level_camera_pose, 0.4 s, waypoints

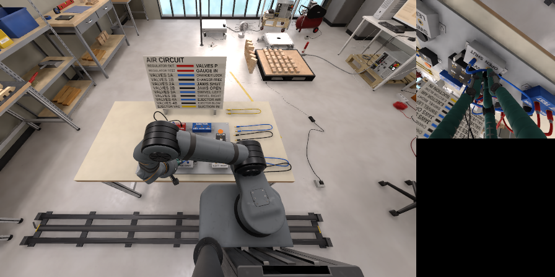R -173 771 331, 17 85 50, -24 53 -82, 15. Base. Head 0 57. Camera 841, 0 84 54, 100 0 0
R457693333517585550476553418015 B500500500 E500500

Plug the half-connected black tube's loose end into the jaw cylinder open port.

R457694333513592536473538412000
